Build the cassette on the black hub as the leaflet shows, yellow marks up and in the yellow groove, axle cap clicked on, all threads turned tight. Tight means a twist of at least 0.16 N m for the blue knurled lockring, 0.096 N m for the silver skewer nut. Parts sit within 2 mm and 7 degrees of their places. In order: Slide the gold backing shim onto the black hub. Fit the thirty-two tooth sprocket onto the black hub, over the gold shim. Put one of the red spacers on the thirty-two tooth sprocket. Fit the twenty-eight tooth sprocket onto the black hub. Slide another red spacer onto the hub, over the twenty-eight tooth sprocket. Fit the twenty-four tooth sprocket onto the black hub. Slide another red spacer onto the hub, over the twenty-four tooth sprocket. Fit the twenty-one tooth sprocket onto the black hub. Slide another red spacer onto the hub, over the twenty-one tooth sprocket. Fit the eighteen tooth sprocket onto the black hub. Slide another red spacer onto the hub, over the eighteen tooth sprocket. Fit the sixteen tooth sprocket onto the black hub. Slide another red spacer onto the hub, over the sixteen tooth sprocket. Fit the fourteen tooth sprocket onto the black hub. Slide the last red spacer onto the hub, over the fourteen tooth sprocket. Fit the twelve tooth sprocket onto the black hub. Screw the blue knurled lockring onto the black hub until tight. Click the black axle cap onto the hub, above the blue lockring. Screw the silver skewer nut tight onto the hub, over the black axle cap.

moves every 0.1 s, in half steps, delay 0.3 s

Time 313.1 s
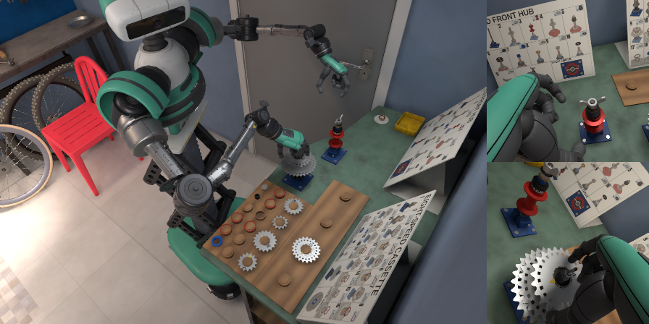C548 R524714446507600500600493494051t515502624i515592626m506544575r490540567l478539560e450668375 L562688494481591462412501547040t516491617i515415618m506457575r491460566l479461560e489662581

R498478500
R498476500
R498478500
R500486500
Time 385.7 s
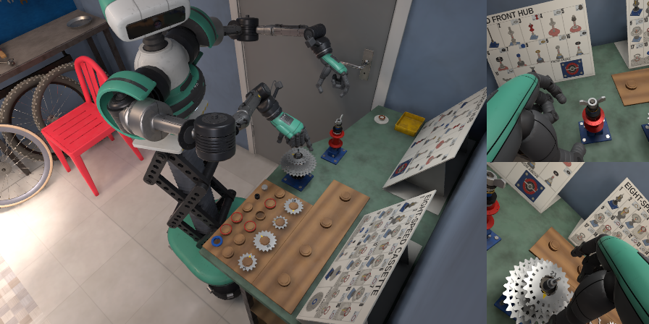C548 R524704448507600496585492448072t515487623i515605624m506544574r490540566l479539560e471630388 L562688494481591462412501547040t515491617i515415618m506457575r491460566l479461560e489662581

Ri504500500m499502521
Ri507500500m498523542
Ri507501500m500555544
Rm501553528
Rm502536509
Rm501517500
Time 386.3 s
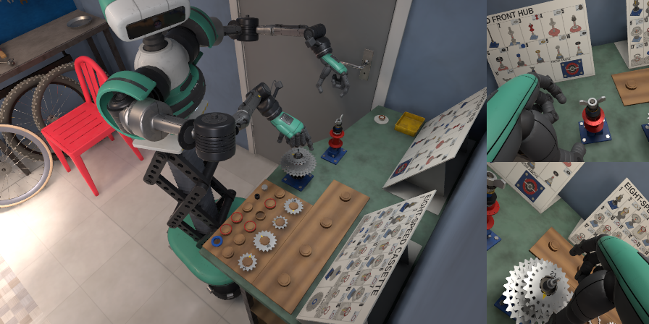C548 R524703448507600496585492448073t515488623i519605624m505547597r490540566l479539560e471630388 L562688494481591462412501547040t515491617i515415618m506457575r491460566l479461560e489662581

hold
R500502500t500502501i500492502m500497500
R504508499502502502500t500508501i500487501m500488500
R509516497503502505500t500511501i500485501m500488500
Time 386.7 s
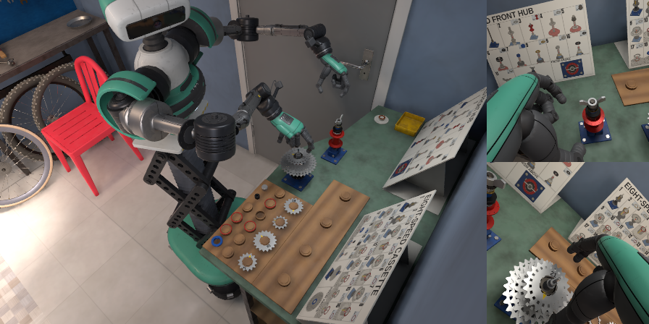C548 R524703448507600496585492448096t515488623i524606624m506601626r490540566l479539560e471630388 L562688494481591462412501547040t515491617i515415618m506457575r491460566l479461560e489662581

R511520496503500505500t500513501i500488500m500489500
R511522496503500505500i500488500m500488500
R511522496503500505500t500505499i500488500m500488500
R511518498503500505500t500503498i500489500m500488500
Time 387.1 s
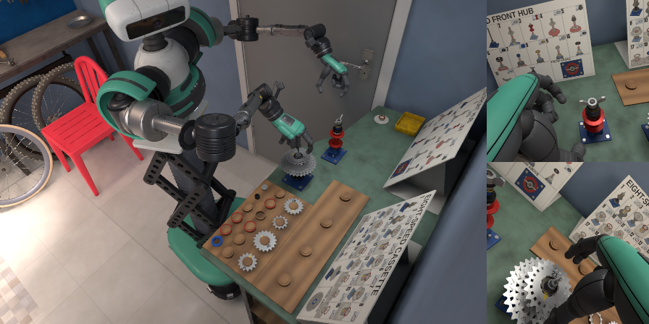C548 R525705448505600497585494447085t515494624i524593625m506594625r490540566l479539560e471631388 L562688494481591462412501547040t515491617i515415618m506457575r491460566l479461560e489662581

R506512499t500508499i500495500m500495500
Rt500511500i500497500m500495500
Rt500512500
Rt500506500i500495499m500495499r500500499l500500499
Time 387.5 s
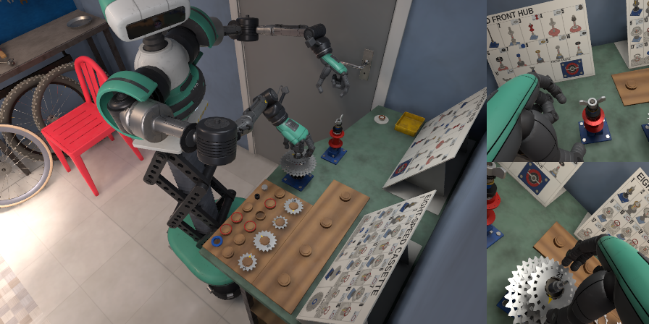C548 R527710447502600499585498447060t515504625i524579625m506580625r490540566l479539560e471634388 L562688494481591462412501547040t515491617i515415618m506457575r491460566l479461560e489662581

Rt500501500i500499500m500499500r500499500
Rt500501500i500499500m500499500r500499500
R500504500t500502500i500502500m500502500r500500501
R500512500502500502500i500501500m500501500r500501500l500500501
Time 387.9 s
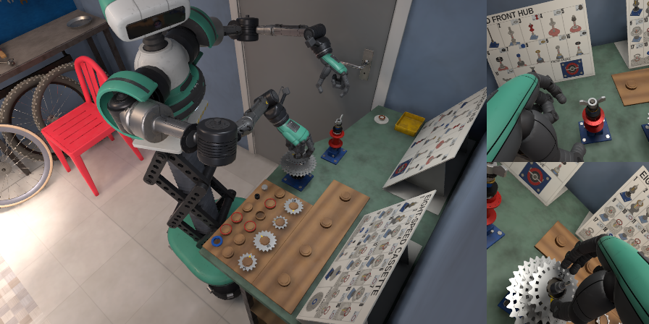C548 R528710447502600499585498447043t515516624i524575625m506575625r490540566l479539560e471634388 L562688494481591462412501547040t515491617i515415618m506457575r491460566l479461560e489662581

R500516500
R500512500
R500506500
R500504500
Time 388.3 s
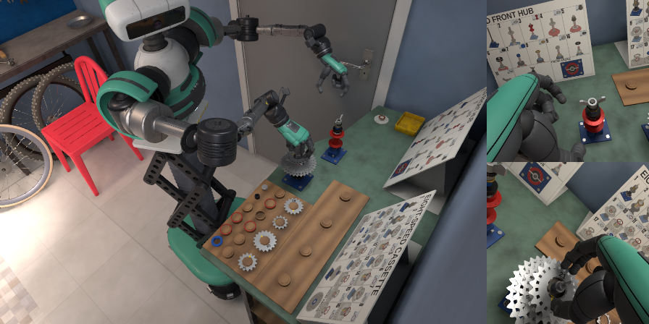C548 R528711447502600499585498447042t515517624i524575625m506575625r490540566l479539559e471635388 L562688494481591462412501547040t515491617i515415618m506457575r491460566l479461560e489662581

R500504500
Re502494502
R500500500500504502500
R500500500500510502500
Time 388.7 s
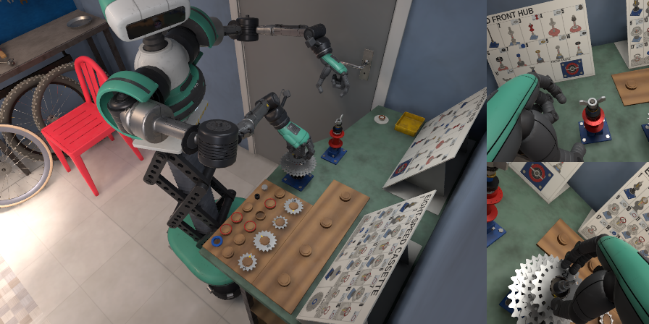C548 R528713447501600500585499447042t515518624i524575625m506575625r490540566l479539560e471636388 L562688494481591462412501547040t515491617i515415618m506457575r491460566l479461560e489662581

R500500500500512500500
hold
hold
R500500498
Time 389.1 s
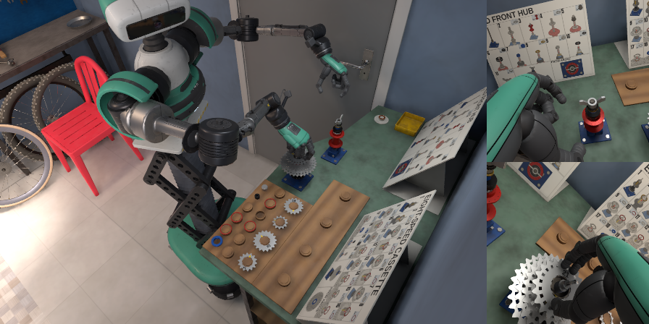C548 R528714447500600500583500445042t515518624i524575625m506575625r490540566l479539560e472636389 L562688494481591462412501547040t515491617i515415618m506457575r491460566l479461560e489662581

hold
R500502498
hold
hold
R500502498
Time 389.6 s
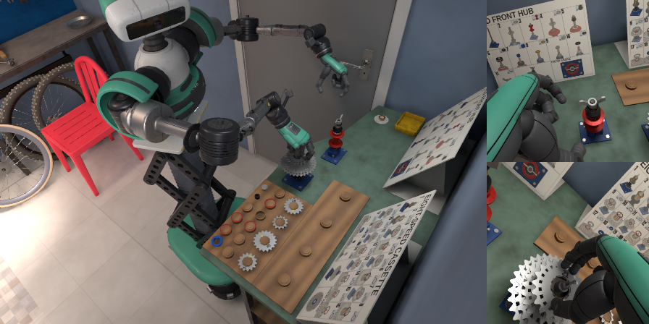C548 R528714447500600500582500442042t515518624i524575625m506575625r490540566l479539560e472636390 L562688494481591462412501547040t515491617i515415618m506457575r491460566l479461560e489662581

hold
Rm500501501
R500502498
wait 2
R500502498m501502500
Rt499501500
Rm500503501
R500502498
Rm500501500
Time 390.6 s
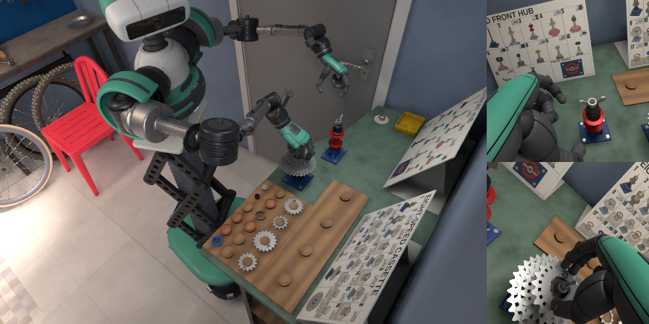C548 R528714447500600500582500442042t515518624i524575625m507575625r490540566l479539560e472636390 L562688494481591462412501547040t515491617i515415618m506457575r491460566l479461560e489662581

Rm500499499
Rt501499500
R500504502m500499500
R497510504
R498512502
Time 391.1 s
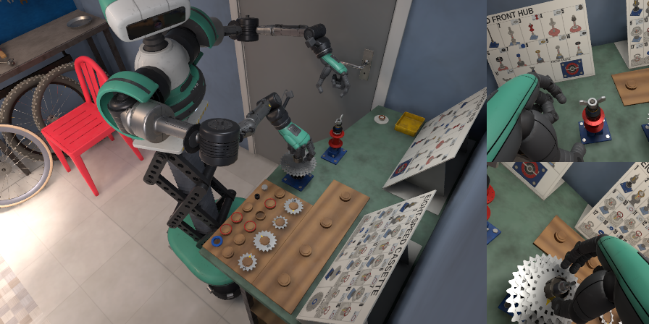C548 R528714447500600500582500442042t514519624i524575625m507576625r490540566l479539560e472636390 L562688494481591462412501547040t515491617i515415618m506457575r491460566l479461560e489662581

R500510500
R500510500
R500512500
R500512500
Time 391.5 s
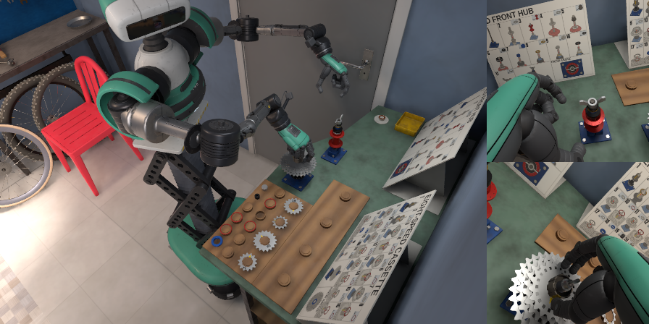C548 R528716447500600500582500442042t515518624i524575625m507576625r490540566l479539560e472637390 L562688494481591462412501547040t515491617i515415618m506457575r491460566l479461560e489662581

R500510500
R500500502
R500492502
hold
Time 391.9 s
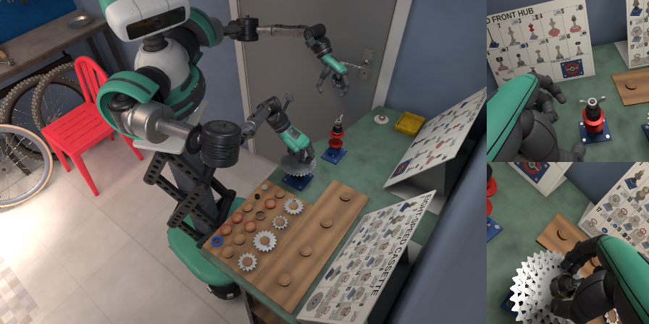C548 R528718447500600500582500442042t515518624i524575625m507576625r490540566l479539560e472639390 L562688494481591462412501547040t515491617i515415618m506457575r491460566l479461560e489662581

hold
hold
R498476498t500495500i500506500m500506500
R496452497t500494500e494470489
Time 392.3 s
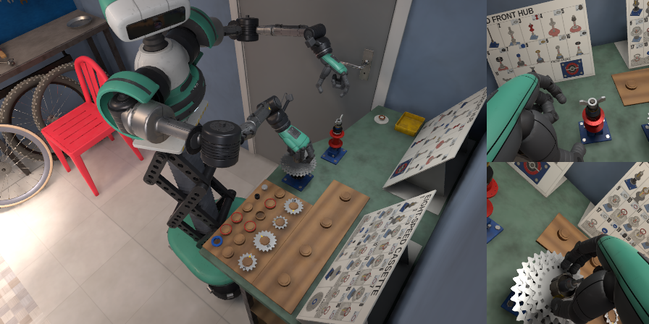C548 R528718447500600500582500442043t515518624i524575625m507576625r490540566l479539560e472639390 L562688494481591462412501547040t515491617i515415618m506457575r491460566l479461560e489662581

R488430488t500495500e486458477
R474424473e475456465
R453444452e457466442
R434478432e445482432
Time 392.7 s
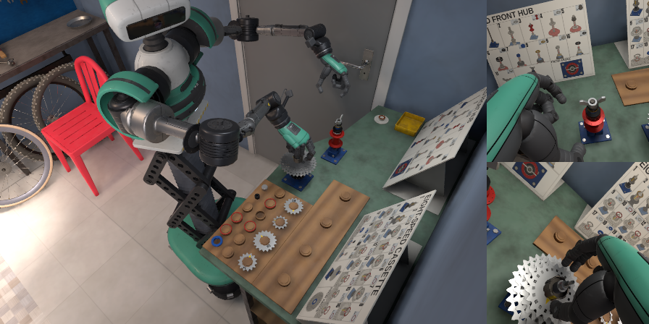C548 R528711447500600500582500442052t515514624i524580625m507581625r490540566l479539560e472636389 L562688494481591462412500547040t515491617i515415618m506457575r491460566l479461560e489662581

R427508425e437492429
R427534427
R436550434498498500500
R443566444
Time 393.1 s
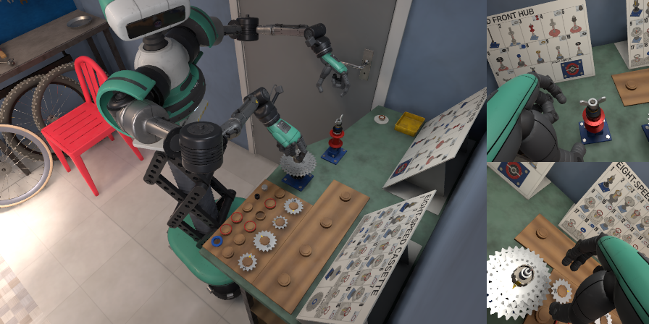C548 R517702436501600500582499442054t515512624i524581625m507582625r490540566l479539560e464629379 L562688494481591462412501547040t515491617i515415618m506457575r491460566l479461560e489662581

R451580453
R460586461500500500500e473536481
R470588471e487534492
R481582483e494546499
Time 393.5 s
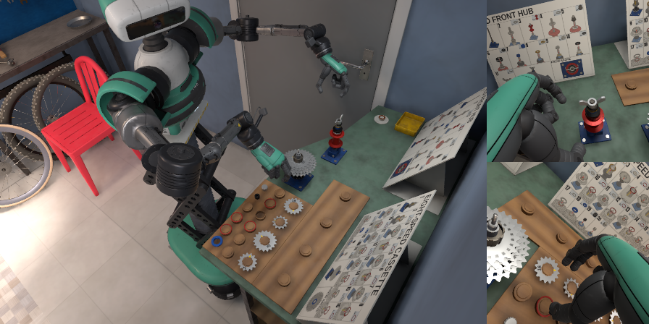C548 R504714423501600499582499443054t515512624i524581625m507582625r490540566l479539560e451633367 L562688494481591462412501547040t515491617i515415618m506457575r491460566l479461560e489662581

R491566492e494552501
R496548497
R500524498
R500508500
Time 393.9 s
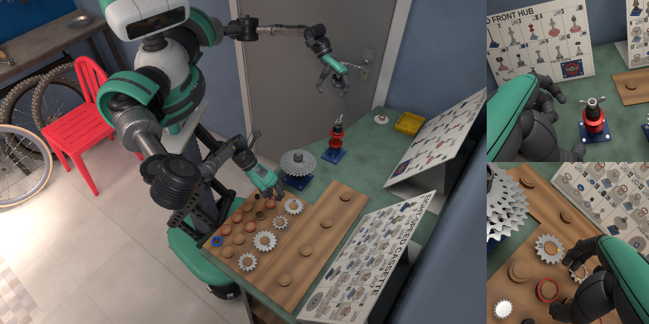C548 R499731418501600499582499443054t515512624i524581625m507582625r490540566l479539560e447641365 L562688494481591462412501547040t515491617i515415618m506457575r491460566l479461560e489662581

hold
hold
hold
R502512500
R504526501
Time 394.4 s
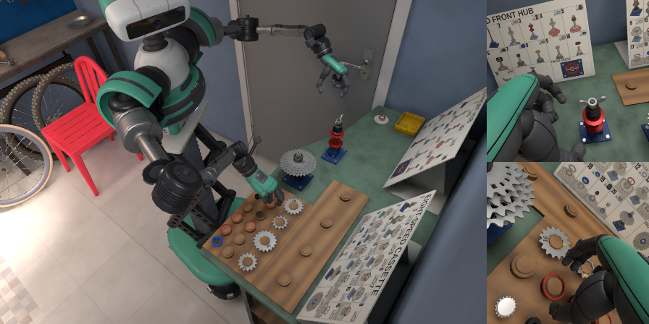C548 R499736418501600499582498443054t515512624i524581625m507582625r490540566l479539560e447646365 L562688494481591462412501547040t515491617i515415618m506457575r491460566l479461560e489662581

R504530501
R504522501
R502518500
R500514500
hold
